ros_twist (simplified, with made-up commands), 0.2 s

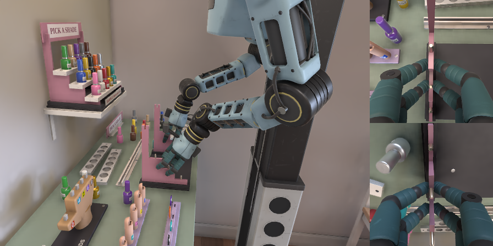R 233 -214 69, 29 1 -96, -1 100 0, 0, tips 18 -8 129, 19 8 130, -19 8 131, -19 -8 131. L 222 -9 72, 57 3 -82, 2 -100 -2, 0, tips 19 7 130, 19 -8 130, -19 -8 130, -19 7 130. Base. Camera 127 686 511, 5 -93 -37, -100 -8 6

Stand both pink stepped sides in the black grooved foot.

right_twist: {linear: {x: 0.002, y: -0.002, z: -0.022}, angular: {x: 0.04, y: 0.00, z: 0.00}}
right_gripper: {position: 0.000}
right_thumb: {thumb_x: 0.000, thumb_y: 0.000, thumb_z: 0.000}
right_index: {index_x: 0.000, index_y: 0.000, index_z: 0.000}
right_middle: {middle_x: 0.000, middle_y: 0.000, middle_z: 0.000}
right_ring: {ring_x: 0.000, ring_y: 0.000, ring_z: 0.000}
left_twist: {linear: {x: -0.002, y: 0.001, z: -0.019}, angular: {x: -0.02, y: 0.00, z: 0.00}}
left_gripper: {position: 0.000}
left_thumb: {thumb_x: 0.000, thumb_y: 0.000, thumb_z: 0.000}
left_index: {index_x: 0.000, index_y: 0.000, index_z: 0.000}
left_middle: {middle_x: 0.000, middle_y: 0.000, middle_z: 0.000}
left_ring: {ring_x: 0.000, ring_y: 0.000, ring_z: 0.000}
cmd_vel: {linear: {x: 0.000, y: 0.000}, angular: {z: 0.00}}
